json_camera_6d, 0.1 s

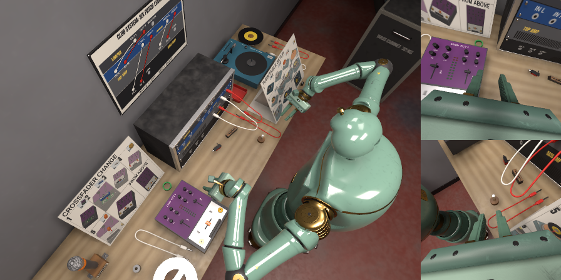R 381 -122 1341, -56 69 47, -59 -72 35, 24. L -7 193 1141, -55 3 84, 55 -74 39, 36. Base. Camera 1298, 0 -46 -89
{"right": {"position": [0.381, -0.122, 1.341], "rotation": [-0.581, 0.082, -0.810, -0.593, -0.724, 0.352], "gripper": 0.024}, "left": {"position": [-0.007, 0.193, 1.141], "rotation": [-0.633, -0.670, -0.388, 0.549, -0.741, 0.386], "gripper": 0.036}, "base": [0.000, 0.000, 0.000]}

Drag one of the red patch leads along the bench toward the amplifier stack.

{"right": {"position": [0.405, -0.097, 1.377], "rotation": [-0.532, 0.147, -0.834, -0.681, -0.660, 0.318], "gripper": 0.024}, "left": {"position": [-0.007, 0.193, 1.141], "rotation": [-0.633, -0.670, -0.387, 0.548, -0.741, 0.387], "gripper": 0.036}, "base": [0.000, 0.000, 0.000]}
